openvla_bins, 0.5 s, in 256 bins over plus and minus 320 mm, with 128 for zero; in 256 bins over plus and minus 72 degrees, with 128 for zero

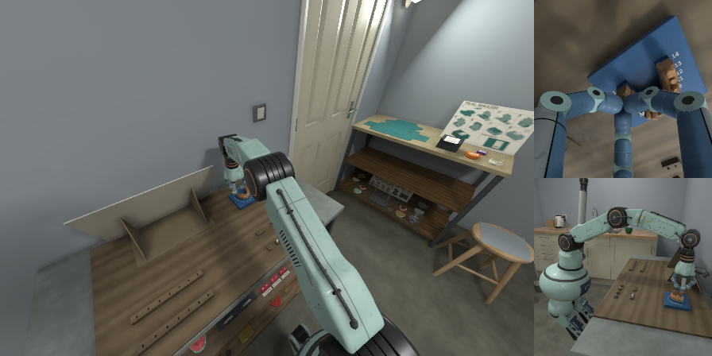R -150 63 868, 0 79 61, 90 27 -35, 2, tips 0 -9 132, 8 4 133, -7 4 133. Base. Camera 650, 0 -79 -61

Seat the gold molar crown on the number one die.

129 129 128 128 128 128 0 128 128 128 128 128 128 128 128 128 128 128 128
